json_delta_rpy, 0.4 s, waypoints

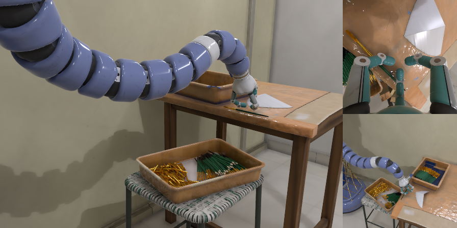R 1002 -160 770, 51 0 -86, 43 -87 26, 24, tips 0 -20 133, 17 10 133, -17 10 133. Camera -121 -813 1124, 69 66 -29, 69 -72 0

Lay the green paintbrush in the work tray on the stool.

{"arm": {"position": {"x": -37.2, "y": -0.2, "z": -4.9}, "rotation": {"roll": 0.1, "pitch": 26.6, "yaw": -0.2}, "thumb": {"thumb_x": 0.0, "thumb_y": -0.5, "thumb_z": -0.3}, "index": {"index_x": -0.2, "index_y": 0.0, "index_z": 0.0}, "middle": {"middle_x": 0.1, "middle_y": 0.0, "middle_z": 0.0}}}
